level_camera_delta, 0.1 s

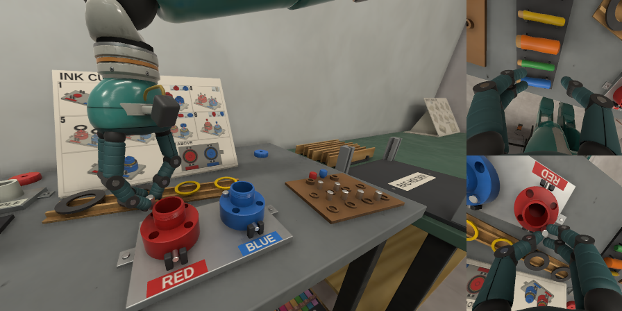R -121 128 192, -3 100 -4, -60 -6 -80, 1, tips 0 -10 145, 12 11 147, -12 5 145. L -342 95 73, -2 100 -2, 76 2 65, 53, tips 0 36 146, 12 -35 146, -12 -35 146. Base. Head -23 20. Camera 210, 0 34 94, 100 0 0

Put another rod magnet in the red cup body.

R499505501500500500499t500505497i500492497m500500500 L500500500500500500499t500501500i500499500m500500500 B500500500 E501500
